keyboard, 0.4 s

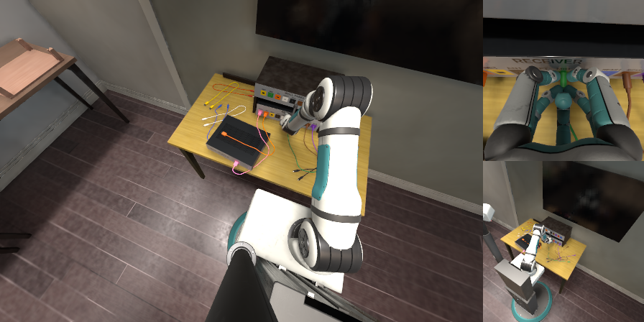R 301 820 652, 23 70 67, 37 57 -73, 20, tips 0 -22 147, 21 -7 146, 3 10 143, 12 -17 93, -10 0 143. Base. Camera 1637, 0 91 42, 100 0 0

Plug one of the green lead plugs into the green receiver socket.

> a4 f5 s11 x3 B 1 0 0.0
